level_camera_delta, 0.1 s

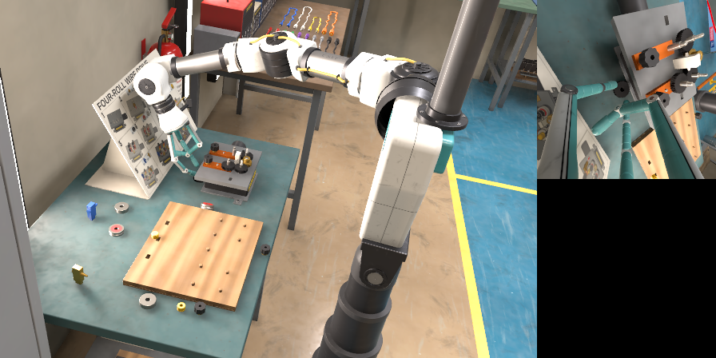R -98 876 1284, 49 87 -4, 40 -27 -88, 52, tips 0 -27 199, -39 -22 126, -23 13 200. Camera 918, 7 57 82, 99 -12 0

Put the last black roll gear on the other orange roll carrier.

R496497501500500500501t500501500i501500498m500500500
